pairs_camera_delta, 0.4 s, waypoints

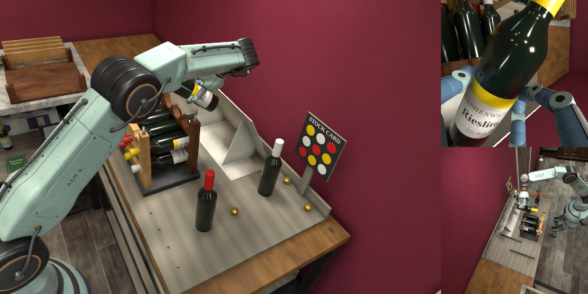R -83 -202 1026, -56 14 82, 24 -92 32, 37, tips 0 -59 146, 7 8 143, -3 8 146. Base. Camera 868, 11 -75 -65

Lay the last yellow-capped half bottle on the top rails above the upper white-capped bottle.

position x=-78 y=-16 z=+38 rotation rx=-1.5 ry=+2.6 rz=-25.5 grip=-2 thumb thumb_x=+0 thumb_y=+44 thumb_z=-10 index index_x=-29 index_y=-21 index_z=-29 middle middle_x=+32 middle_y=-25 middle_z=-36 | base forward=+0 left=+0 turn_left=+0.0
